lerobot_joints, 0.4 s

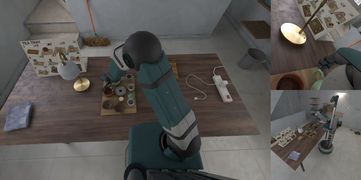R joints -41 38 115 -9 0, 460 373 137, 0 0 -100, 75 66 0, 96, tips 15 -12 123, 22 105 124, 4 106 125. Torso joints 663. Base. Head 0 60. Camera 7 173 848, 50 0 -87, 0 -100 0
{"j1.pos": -41.4, "j2.pos": 37.5, "j3.pos": 114.8, "j4.pos": -9.1, "j5.pos": -0.1, "grip.pos": 100, "thumb_x.pos": 15.1, "thumb_y.pos": -12.0, "thumb_z.pos": 123.1, "index_x.pos": 21.6, "index_y.pos": 105.4, "index_z.pos": 123.8, "middle_x.pos": 3.8, "middle_y.pos": 106.5, "middle_z.pos": 124.9, "t1.pos": 662.6, "forward.pos": 0.0, "left.pos": 0.0, "turn_left.pos": 0.0, "pan.pos": 0.1, "tilt.pos": 60.0}

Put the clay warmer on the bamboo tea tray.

{"j1.pos": -42.4, "j2.pos": 46.6, "j3.pos": 109.7, "j4.pos": -13.5, "j5.pos": -0.1, "grip.pos": 100, "thumb_x.pos": 14.8, "thumb_y.pos": -12.0, "thumb_z.pos": 123.5, "index_x.pos": 21.6, "index_y.pos": 105.5, "index_z.pos": 123.8, "middle_x.pos": 4.3, "middle_y.pos": 105.9, "middle_z.pos": 125.4, "t1.pos": 662.7, "forward.pos": 0.1, "left.pos": 0.0, "turn_left.pos": 0.0, "pan.pos": 0.1, "tilt.pos": 60.0}
